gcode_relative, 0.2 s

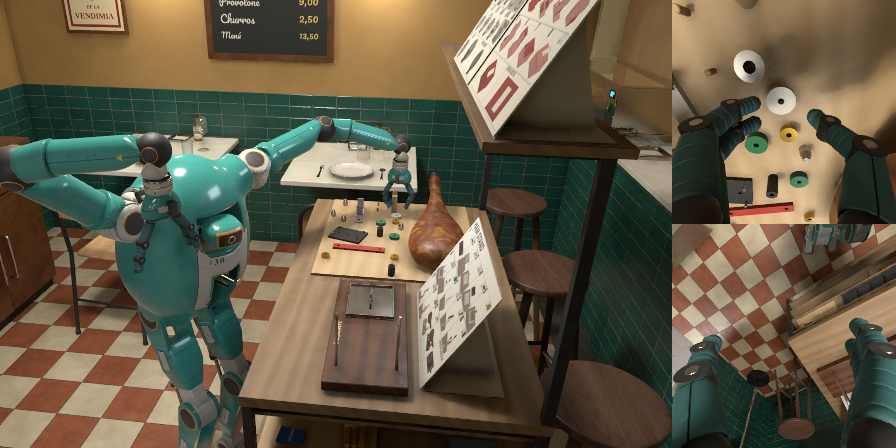R 301 -321 1194, 0 0 -100, 0 100 0, 126, tips 0 -75 146, 12 74 147, -12 74 147. L 304 749 949, 1 0 -100, 97 23 1, 47, tips 0 33 146, 12 -32 147, -12 -32 147. Base. Camera 1212 -988 1767, -51 75 -42, 82 57 1

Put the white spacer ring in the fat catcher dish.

T2 G91 G1 X-0.2 Y0.6 Z-1.2 A0.0 B0.0 C0.0 S47.7
